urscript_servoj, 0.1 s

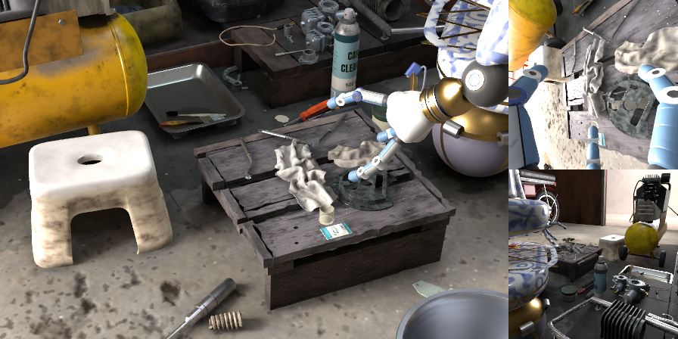R joints -93 77 -10 79 -56 50 -35, 288 467 225, 75 -13 -65, -64 9 -76, 131, tips 0 -74 147, 64 37 147, -64 37 147. Torso joints 66. Camera 96 1544 949, 27 -76 -59, -94 -33 0
servoj([-1.6163, 1.3495, -0.1784, 1.3830, -0.9709, 0.8663, -0.6066])
rq_move(19)
set_thumb([0.000, -0.074, 0.147])
set_index([0.064, 0.037, 0.147])
set_middle([-0.064, 0.037, 0.147])
set_torso([0.066])

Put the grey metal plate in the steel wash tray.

servoj([-1.6115, 1.4014, -0.1719, 1.3256, -0.9659, 0.8742, -0.6072])
